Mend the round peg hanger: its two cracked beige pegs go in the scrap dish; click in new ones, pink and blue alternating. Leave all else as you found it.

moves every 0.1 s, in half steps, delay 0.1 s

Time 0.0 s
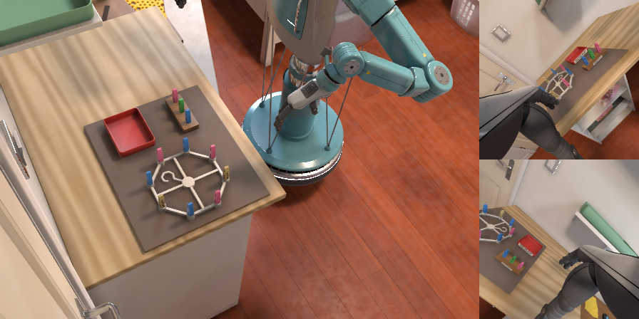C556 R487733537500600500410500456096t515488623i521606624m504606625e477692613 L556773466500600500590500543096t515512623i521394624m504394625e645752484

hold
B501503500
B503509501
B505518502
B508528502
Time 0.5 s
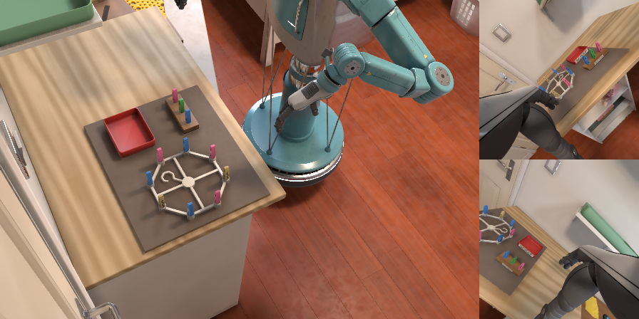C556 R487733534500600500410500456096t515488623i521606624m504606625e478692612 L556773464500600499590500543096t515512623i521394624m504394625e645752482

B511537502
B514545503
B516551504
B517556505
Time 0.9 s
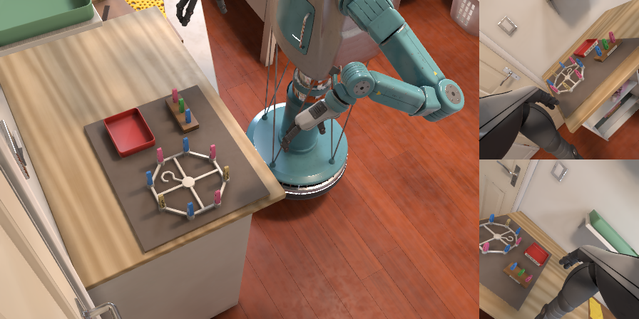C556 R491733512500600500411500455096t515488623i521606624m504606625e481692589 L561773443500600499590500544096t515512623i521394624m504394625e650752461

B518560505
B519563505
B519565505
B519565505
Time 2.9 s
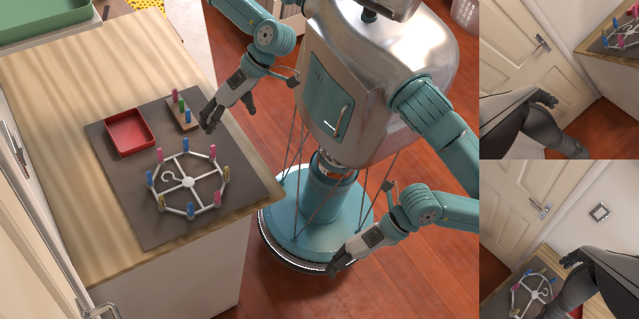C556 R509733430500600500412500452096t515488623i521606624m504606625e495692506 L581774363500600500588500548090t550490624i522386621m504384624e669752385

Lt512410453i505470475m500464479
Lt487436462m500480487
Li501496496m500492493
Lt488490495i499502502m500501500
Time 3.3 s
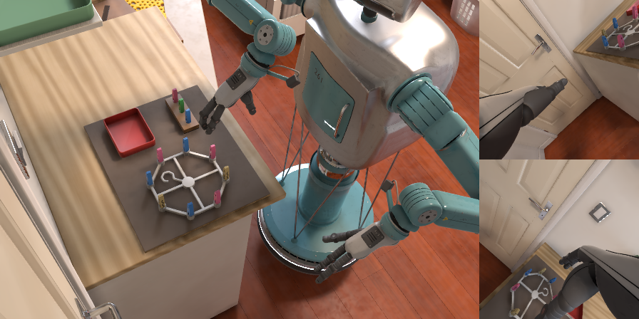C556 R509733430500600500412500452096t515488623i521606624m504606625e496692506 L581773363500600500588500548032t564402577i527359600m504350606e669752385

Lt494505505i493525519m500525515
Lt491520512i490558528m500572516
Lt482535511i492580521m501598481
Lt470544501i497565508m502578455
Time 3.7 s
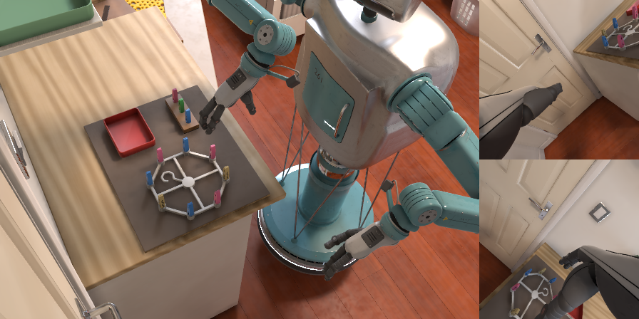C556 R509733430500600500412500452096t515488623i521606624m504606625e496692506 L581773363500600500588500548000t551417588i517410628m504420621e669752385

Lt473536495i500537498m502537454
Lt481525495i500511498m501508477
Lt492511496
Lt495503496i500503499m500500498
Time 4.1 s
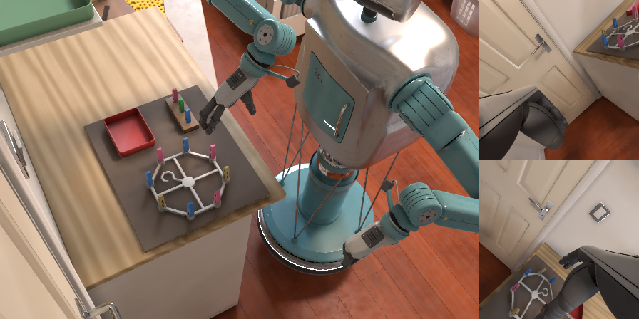C556 R509733430500600500412500452096t515488623i521606624m504606625e496692506 L581773363500600500588500548000t524454583i516446626m506456575e669752385

Rm500498500 Lt497502497i500503499m500500499
Ri498500500m500481499 Li501504499
Ri496500500m500456485 Li500502499
Ri495500500m501444462 Li500501500
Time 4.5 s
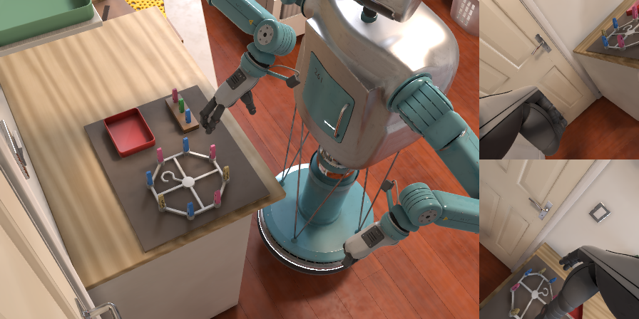C556 R509733430500600500412500452093t515488623i519606624m504586623e495692506 L581773363500600500588500548000t522455580i517452625m506456574e669752385

Rm502457456
Ri498500500m502480467
Rm501495486
Rm501498493
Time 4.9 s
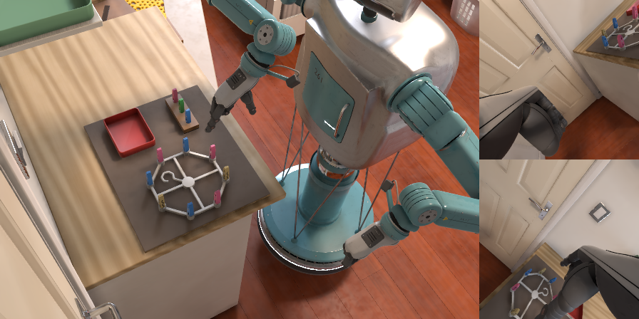C556 R509733430500600500412500452071t515488623i516605624m506543579e496692506 L581773363500600500588500548000t521455580i517452625m506456574e669752385

Rm500500495
Le496508502
Le490522505
Le483532507
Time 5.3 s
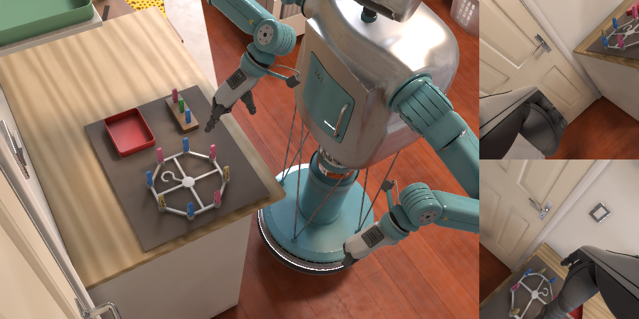C556 R509733430500600500412500452072t515488623i516605624m506543574e496692506 L581773363500600500588500548000t521455580i517452625m506456574e668754386

R500504500t500503501i499497501 L496498502e478530502
R500520502t500509501i499492501 L478492504500502500500e469516481
R499544506t500511501i500489501 L455484508502508500500e463492457
R499572508500500502500t500512500i500489500 L430486522504518502500
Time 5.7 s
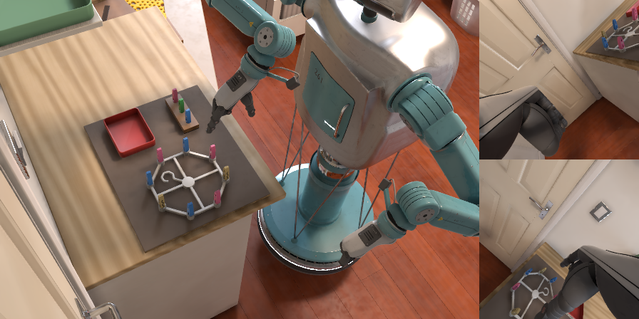C556 R509737430500600500413500452060t515496624i515597625m506543574e495694506 L577772364500600500589500546000t521455580i517452625m506456574e662757382

R499590512t500511500i500488500 L413490537504528504500
R501600512498498502500t500512500i500487500 L410498545506536504500
R499598512498498502500t500514500i500487500 L414500545506538504500
R499588512498498504500t500513500i500487500e492542501 L426504542505534506500
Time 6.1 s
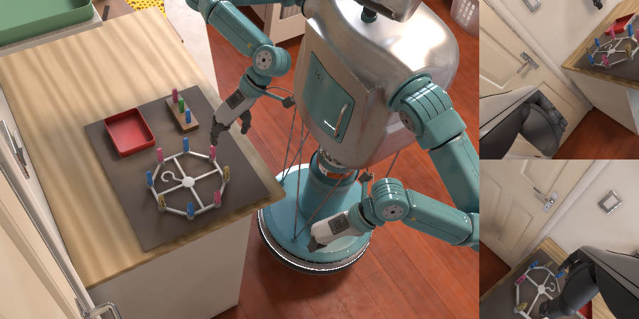C556 R509757433498600499413498451038t515510624i515582625m506543574e491705507 L559771372499600504597500524000t521455580i517452625m506456574e652744367

R499578510t500511500i500488500e494536501 L437504537505530506500
R501576510t500509500i500495500e496538500 L439506537506530504500
R501582510498500502500t500507500i500495500e496546500 L430506542508534505500
R499582508t501506499i501491499m500500499e498546498 L419508551507538507500
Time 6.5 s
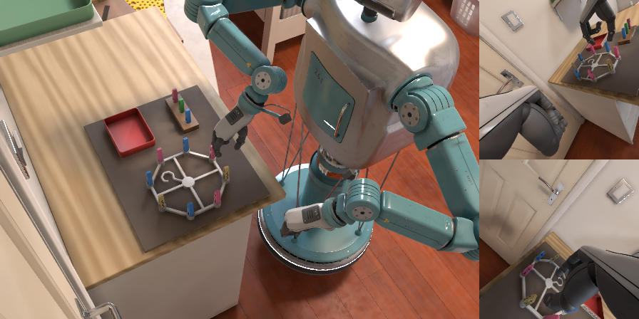C556 R509774435496600498413496451021t515522624i515572625m506543574e490713507 L545772380497600508600503502000t521455580i517452625m506456574e639743362

R499568506t500499500i500499500m500500501 L417510555505540506500
R500548504t500504499i500496499m500500501 L419510555505540506500
R500530504t501519495i502483495m500500498 L421510554506540504500
R500518502t500501500i500499500m500501500 L423512554506538504500
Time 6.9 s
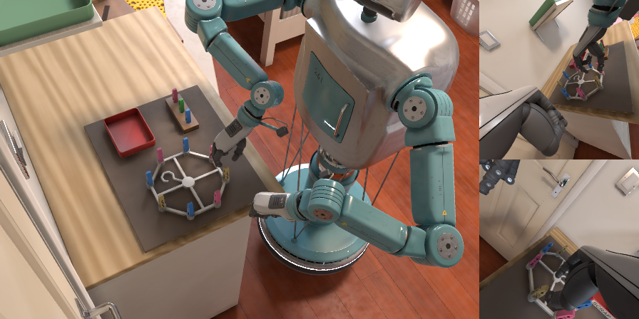C556 R509785436496600498413495450011t516528623i516564624m506543574e490720507 L528774392497599513596506473000t521455580i517452625m506456574e617756364

Ri499505501 L423514554505538506500
Rm500500501 L423514556507538507500
Ri499506501 L423514556508538505500
L425516556506538504500
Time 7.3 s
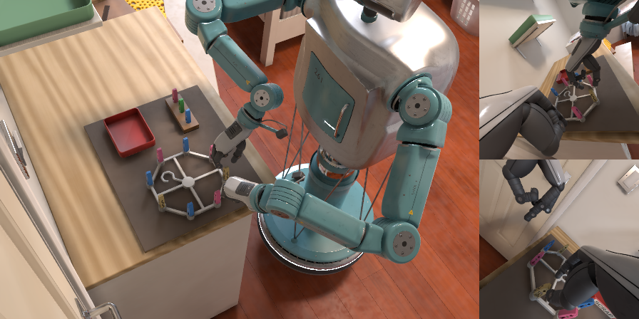C556 R509786436496600498413495451017t515525624i515569625m506544574e490721507 L512777404498598519584511447000t521455580i517452625m506456574e597760371

L425516558505538506500
L425518558505538506500
L427518558506538504500
L429520560506538504500
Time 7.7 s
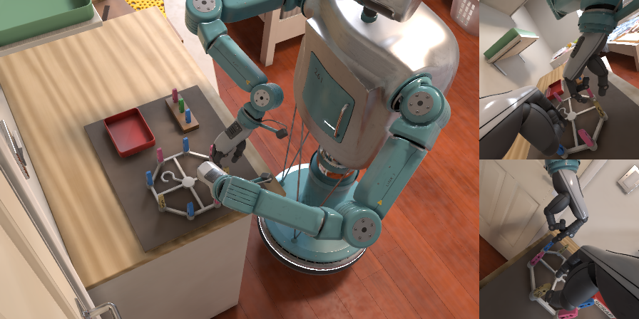C556 R509786436496600498413495451017t515524624i515570625m506544574e490721507 L496781416501597523566517426000t521455580i517452625m506456574e577758381

L433522563505534506500
L441524559504528504500
L456522550502518502500
L471520540500508502500
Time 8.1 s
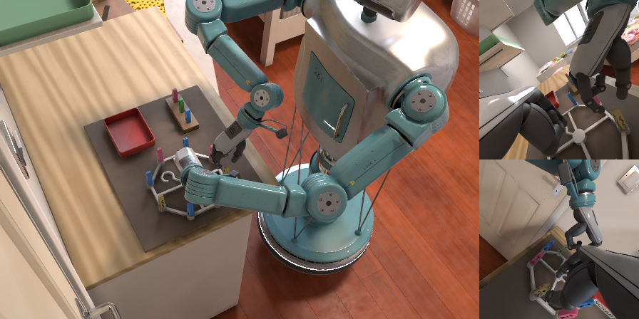C556 R509786436496600498413495451017t515524624i515570625m506544574e490721507 L484785429504596526548521415000t521455580i517452625m506456574e561752395

L486514523
L495508510
hold
hold
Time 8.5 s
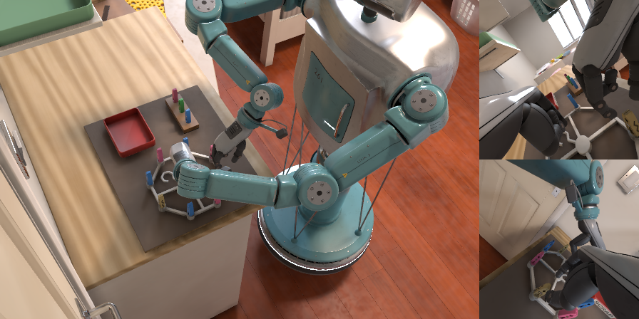C556 R509786436496600498413495450017t515524624i515570625m506544574e490721507 L482787432504597526547521414000t521455580i517452625m506456574e559752398

hold
L500500500
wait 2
L502526500
L502552498
L502568498
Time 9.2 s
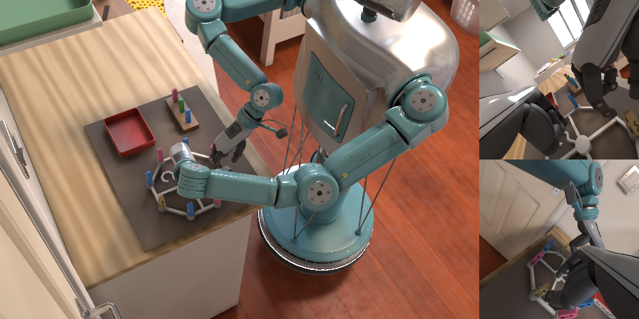C556 R509786436496600498413495451017t515524624i515570625m506544574e490721507 L482791432504597526548521415000t521455580i517452625m506456574e559754399

R500504500500500502500t500502500i500498500 L502568498
R500522500t500504500i500496500 L502556500
R500540500i500496500 L502540500
R500548500t500504500i500496500 L500530500
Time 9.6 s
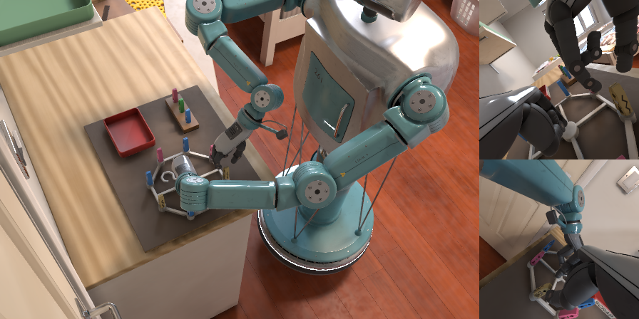C556 R509788436495600497413494451015t515526624i515568625m506544574e490722506 L483803432504597526548521415000t521455580i517452625m506456574e559756402

R500542498t500503500i500496500e505520492 L500524500i500501500
R500532498t500503500i500496500 L502528498
R498520498t499503500i500495500 L502530496i500498501
Rt499503500i500495500 L504530496
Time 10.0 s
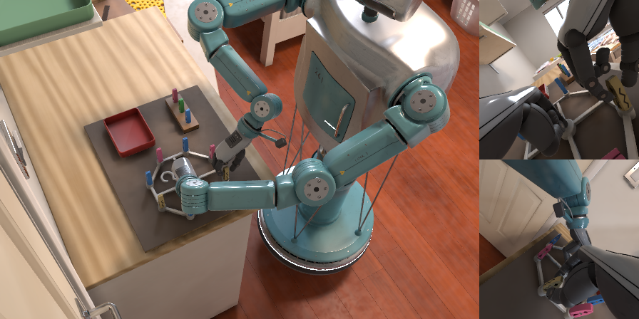C556 R509797436495600498413494451008t516530624i515563625m506543574e491727505 L482805433502596527547523415000t521456580i518454624m506456574e558756403

R498504500t499503500i500495500
Rt500503501i500501500 Li499496501
Rt500503501i500501500
Rt500504500
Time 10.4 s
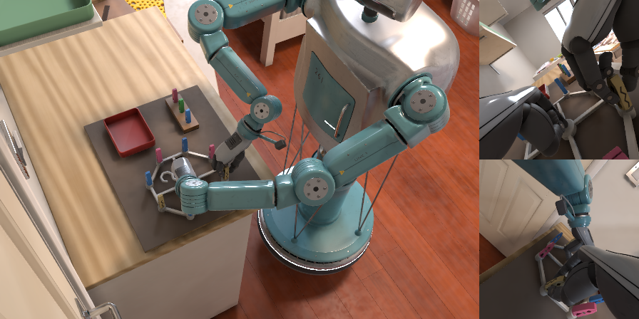C556 R509798436495600497413494451004t515534625i515561626m506544574e491728505 L482805433502596527547523415000t521456580i518455624m506456574e558756403

Rt500506500 Li499495502
Rt500506500 Li499494502
Rt500502499i500497499
R494502498t501510496i502487496m500500499
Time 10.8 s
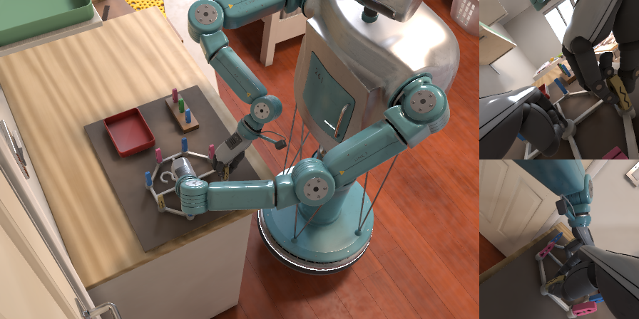C556 R509798436495600497413494450000t515538625i515562626m506544574e491728505 L482805432502596527547522415000t521456580i518454624m506456574e558756403

Rt503519491i504477491m500500497
Rt504527488i505473488
R496500498m500500497
Rm500500497
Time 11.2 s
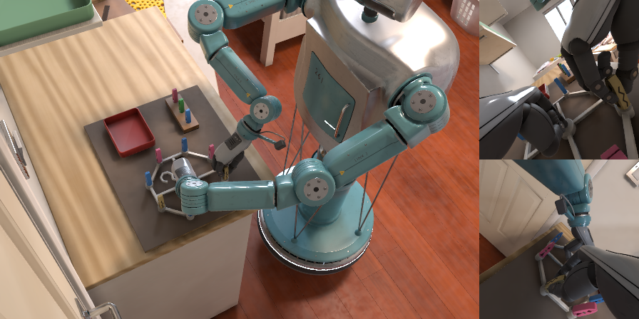C556 R509798436495600497413494451000t515538624i516559625m506544571e491728505 L482805432502596527547523415000t521456580i518454624m506456574e558756403

Rm500500497
R498498498t503526488m500500497
R498492498 L506532499
R498486498m500500497 Li499493502
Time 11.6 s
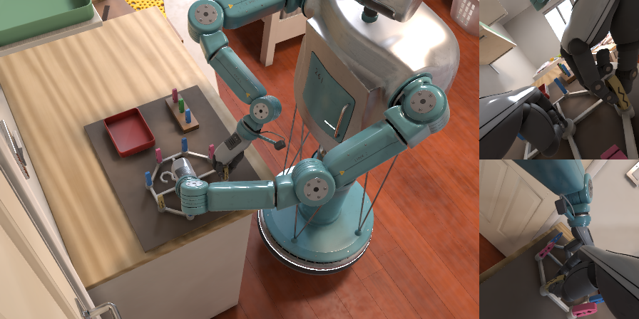C556 R509798436495600498413495451000t515538624i516559625m506544568e491728505 L482805432502596527547523415000t521456580i518454624m506456574e558756403

R496478498
R496470498
R498470500m500500497
R496472502500502500500
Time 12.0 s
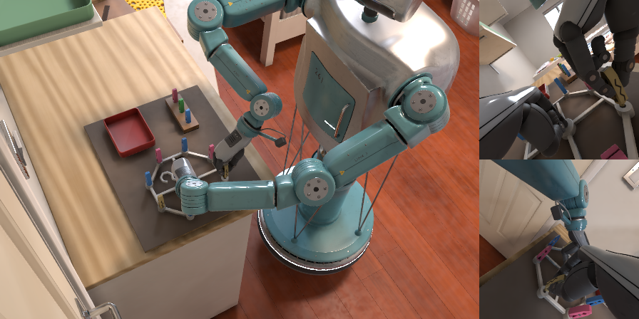C556 R509794435495600497413494450000t515539624i516559625m506544566e491725506 L482805432502596527547523415000t521456580i518454624m506456574e558756403

R494472501
R486460505496500498500e490474521 L504526498i498492502
R473440512491500493500e482460547 L502514500
R454432522483498491500e475460580 L500496500
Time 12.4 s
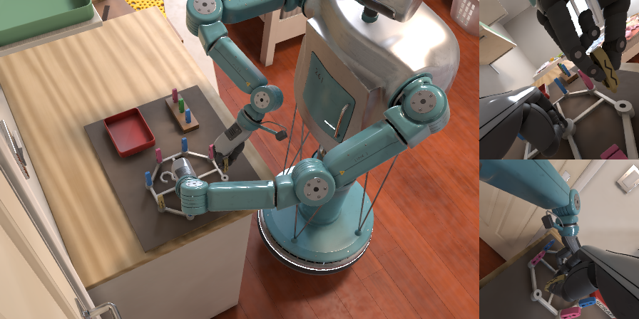C556 R507785436496600495413494451000t515539624i516559625m506544563e489719511 L482805432502596527547522415000t521456580i517454624m506456574e558755403

R433438533479498488500 L500474500i498492502
R416454543475498486500 L496462498500496502500
R408472546475500486500 L491466487499488506500i500499500
R404490548475500486500 L490480477499478510500i500501500
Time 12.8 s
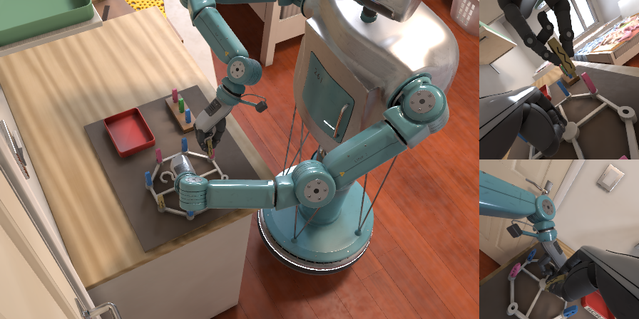C556 R493773443505598479413494451000t515539624i516559625m506544563e485717536 L481800432502597526549521416000t521456580i517450625m506456574e560756400

R402504548473498486500e512518615 L488486475499470514500
R403514550473498486500e518516600 L490486477497466516500
R404522548475500486500e521518580 L492482479499466516500e549530466
R404528546475500486500e519518560 L494482481499466516500
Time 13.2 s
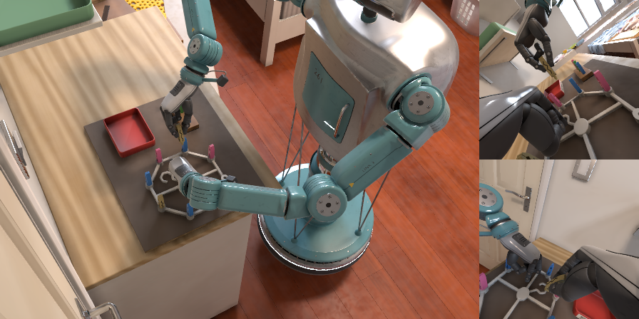C556 R473773453515591462413494452000t515539624i516559625m506544563e488720557 L478796427487597522564526428000t521456580i517452625m506456574e569763393

R406532546473498486500t505526488m500501499 L495480484497466516500i500501500
R416532541475498488500 L501480492497468514500
R433528533481500490500 L504484500499474512500
R444524525485500493500 L507488507499478512500
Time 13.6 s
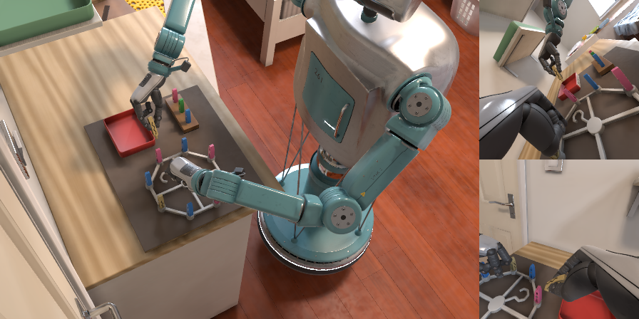C556 R454780461524581447413494452000t515539624i516559625m506545562e490722563 L477792424472595516576532444000t521456580i517452624m506456574e578768390

R446524524484500495500e504534502 L509488509499480510500
R442530527485500493500e510574503 L511490515499478510500
R437536531483500491500e514592495 L512492519499474512500
R441534529483498493500 L514494523497472514500
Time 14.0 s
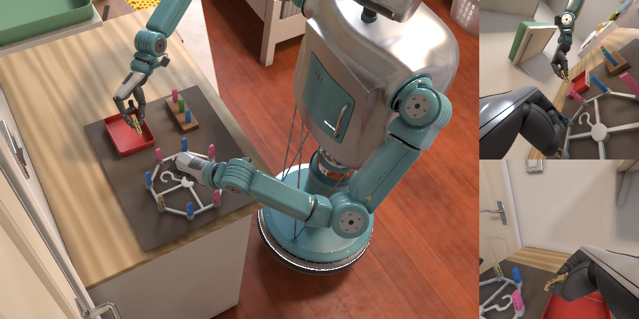C556 R444784466528574439412494453000t515539624i516559625m506545562e491730564 L479789426464593511581537454000t521456580i517453624m506456574e582772390

R450534526488498497500 L516494523497472514500
R462530519492500497500 L514496521497476512500
R477520510 L513496517499480510500e519526534
R490512505 L509498513499486506500e513514517
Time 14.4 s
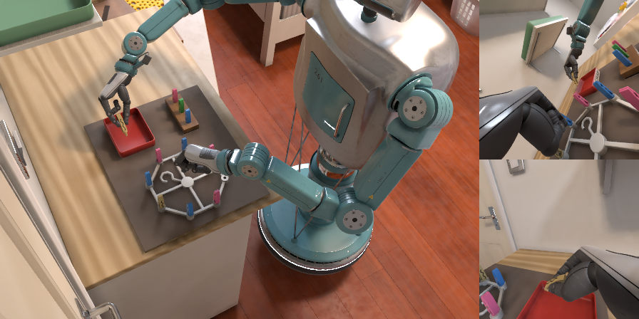C556 R433791471532567432412494453000t515539624i516559625m506545562e493744558 L482788431453588500584545471000t521456580i517453624m506456574e589781400

R496504502 L507498511e504504504
L503500506500498500500e500500496
hold
hold
